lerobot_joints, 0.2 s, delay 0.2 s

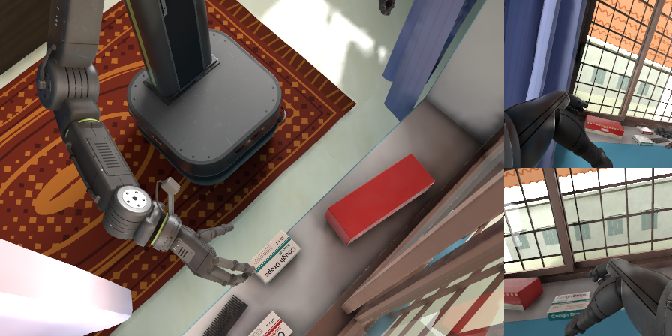R joints 12 39 8 80 87 -44 2, 591 -389 72, 41 71 -57, 91 -35 23, 80, tips 13 -7 104, 18 85 105, 3 85 105, -10 86 102, -23 85 88. L joints 3 36 -18 143 25 -48 77, 435 72 200, 30 -84 -44, -94 -20 -27, 81, tips 13 10 103, 18 -89 104, 3 -89 105, -11 -90 102, -24 -88 86. Torso joints 739. Camera 759 -525 1004, -26 26 -93, 70 71 0
{"right_j1.pos": 12.2, "right_j2.pos": 39.0, "right_j3.pos": 8.1, "right_j4.pos": 79.9, "right_j5.pos": 86.9, "right_j6.pos": -44.3, "right_j7.pos": 2.2, "right_grip.pos": 99, "right_thumb_x.pos": 12.6, "right_thumb_y.pos": -6.7, "right_thumb_z.pos": 104.4, "right_index_x.pos": 17.7, "right_index_y.pos": 85.5, "right_index_z.pos": 105.4, "right_middle_x.pos": 3.4, "right_middle_y.pos": 85.3, "right_middle_z.pos": 105.2, "right_ring_x.pos": -10.4, "right_ring_y.pos": 85.8, "right_ring_z.pos": 102.2, "right_little_x.pos": -23.5, "right_little_y.pos": 84.7, "right_little_z.pos": 87.5, "left_j1.pos": 2.7, "left_j2.pos": 36.2, "left_j3.pos": -17.6, "left_j4.pos": 143.5, "left_j5.pos": 25.1, "left_j6.pos": -47.5, "left_j7.pos": 76.7, "left_grip.pos": 100, "left_thumb_x.pos": 12.6, "left_thumb_y.pos": 10.3, "left_thumb_z.pos": 103.3, "left_index_x.pos": 17.7, "left_index_y.pos": -89.0, "left_index_z.pos": 104.3, "left_middle_x.pos": 3.3, "left_middle_y.pos": -89.5, "left_middle_z.pos": 105.3, "left_ring_x.pos": -10.6, "left_ring_y.pos": -90.1, "left_ring_z.pos": 102.1, "left_little_x.pos": -23.6, "left_little_y.pos": -87.9, "left_little_z.pos": 85.7, "t1.pos": 739.5}

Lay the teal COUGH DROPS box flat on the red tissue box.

{"right_j1.pos": 30.3, "right_j2.pos": 33.7, "right_j3.pos": -0.7, "right_j4.pos": 58.5, "right_j5.pos": 92.3, "right_j6.pos": -56.4, "right_j7.pos": -17.2, "right_grip.pos": 98, "right_thumb_x.pos": 12.6, "right_thumb_y.pos": -6.3, "right_thumb_z.pos": 104.2, "right_index_x.pos": 17.7, "right_index_y.pos": 86.0, "right_index_z.pos": 105.0, "right_middle_x.pos": 3.3, "right_middle_y.pos": 85.8, "right_middle_z.pos": 105.2, "right_ring_x.pos": -10.5, "right_ring_y.pos": 85.7, "right_ring_z.pos": 102.2, "right_little_x.pos": -23.7, "right_little_y.pos": 86.0, "right_little_z.pos": 87.2, "left_j1.pos": 2.7, "left_j2.pos": 36.2, "left_j3.pos": -17.6, "left_j4.pos": 143.5, "left_j5.pos": 25.1, "left_j6.pos": -47.5, "left_j7.pos": 76.7, "left_grip.pos": 100, "left_thumb_x.pos": 12.6, "left_thumb_y.pos": 10.3, "left_thumb_z.pos": 103.3, "left_index_x.pos": 17.8, "left_index_y.pos": -89.0, "left_index_z.pos": 104.3, "left_middle_x.pos": 3.3, "left_middle_y.pos": -89.5, "left_middle_z.pos": 105.3, "left_ring_x.pos": -10.6, "left_ring_y.pos": -90.1, "left_ring_z.pos": 102.1, "left_little_x.pos": -23.7, "left_little_y.pos": -87.9, "left_little_z.pos": 85.7, "t1.pos": 739.4}
